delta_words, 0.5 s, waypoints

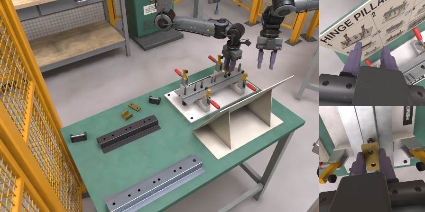R 354 847 1173, -1 100 0, -53 0 85, 28. L 445 684 956, -5 92 -39, -98 4 21, 38. Base. Camera 986, -2 69 72, 100 2 0

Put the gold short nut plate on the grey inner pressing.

R down 28 close 13 L right 0 B500500500
